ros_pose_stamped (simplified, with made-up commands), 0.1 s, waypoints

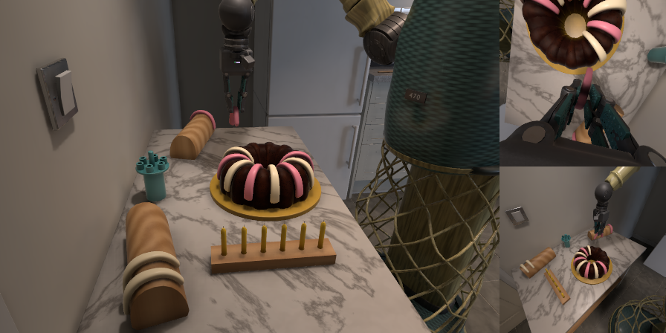R 605 -262 198, 1 -2 -100, 94 -33 2, 18. Base. Camera 1012 528 462, -45 -77 -46, -87 49 2
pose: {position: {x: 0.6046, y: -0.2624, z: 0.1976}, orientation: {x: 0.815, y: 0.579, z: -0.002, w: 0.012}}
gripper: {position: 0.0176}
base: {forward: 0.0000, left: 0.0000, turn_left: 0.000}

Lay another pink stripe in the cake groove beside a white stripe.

pose: {position: {x: 0.6031, y: -0.2227, z: 0.1802}, orientation: {x: 0.723, y: 0.690, z: -0.001, w: 0.007}}
gripper: {position: 0.0137}
base: {forward: -0.0003, left: 0.0000, turn_left: 0.000}
